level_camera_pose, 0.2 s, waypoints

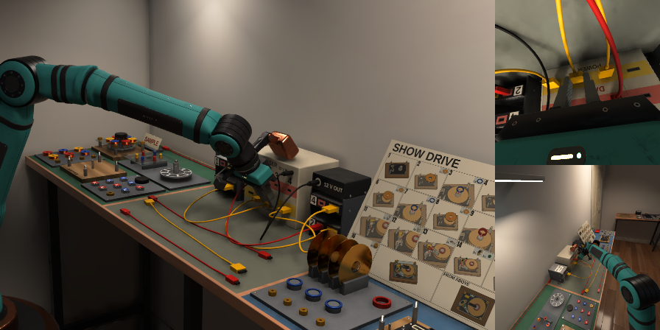R 73 516 1530, 46 82 34, -59 0 80, 22. Camera 576, 1 27 96, 100 -3 0
R518629633546582534441500580022

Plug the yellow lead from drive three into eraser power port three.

R521629635546582535440500580000
